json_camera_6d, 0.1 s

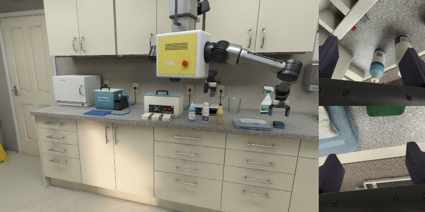R 854 58 1339, 1 98 22, 97 5 -25, 94. L 424 -108 1598, -6 93 37, 32 37 -87, 93. Base. Camera 459, 0 -98 -21
{"right": {"position": [0.854, 0.058, 1.339], "rotation": [0.251, -0.214, 0.944, 0.968, 0.048, -0.247], "gripper": 0.094}, "left": {"position": [0.424, -0.108, 1.598], "rotation": [0.946, -0.069, 0.317, 0.319, 0.370, -0.872], "gripper": 0.093}, "base": [0.000, 0.000, 0.000]}

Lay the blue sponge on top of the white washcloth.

{"right": {"position": [0.855, 0.063, 1.318], "rotation": [0.276, -0.213, 0.937, 0.961, 0.053, -0.271], "gripper": 0.094}, "left": {"position": [0.423, -0.108, 1.598], "rotation": [0.946, -0.068, 0.317, 0.319, 0.371, -0.872], "gripper": 0.093}, "base": [0.000, 0.000, 0.025]}
